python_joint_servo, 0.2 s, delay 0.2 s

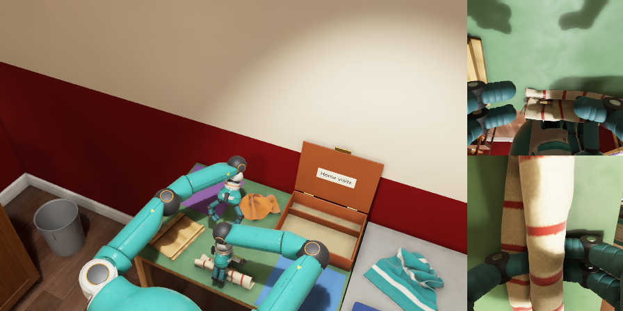R joints 128 48 -87 117 96 -79 -86, 413 -18 12, 0 1 -100, -100 -3 0, 11, tips 0 -15 129, 12 13 130, -12 13 130. L joints 129 28 -89 33 -57 115 -53, 568 61 80, -52 -1 -86, 0 -100 1, 47, tips 0 32 129, 12 -32 131, -12 -32 131. Torso joints 299. Base. Camera -341 -406 1336, 68 32 -66, 43 -90 0
right.servo_j([2.237, 0.840, -1.512, 2.039, 1.682, -1.371, -1.500])
right.gripper.move(0.011)
right.move_thumb(0.000, -0.015, 0.129)
right.move_index(0.012, 0.013, 0.130)
right.move_middle(-0.012, 0.013, 0.130)
left.servo_j([2.248, 0.480, -1.554, 0.581, -0.999, 2.002, -0.924])
left.gripper.move(0.047)
left.move_thumb(0.000, 0.032, 0.129)
left.move_index(0.012, -0.032, 0.131)
left.move_middle(-0.012, -0.032, 0.131)
torso.move(0.299)
base.move(0.000, 0.000, 0.000)

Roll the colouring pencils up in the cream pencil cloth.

right.servo_j([2.235, 0.841, -1.512, 2.037, 1.680, -1.370, -1.502])
right.gripper.move(0.008)
right.move_thumb(0.000, -0.015, 0.128)
right.move_index(0.012, 0.012, 0.130)
right.move_middle(-0.012, 0.012, 0.130)
left.servo_j([2.248, 0.479, -1.554, 0.579, -0.999, 2.002, -0.925])
left.move_thumb(0.000, 0.033, 0.129)
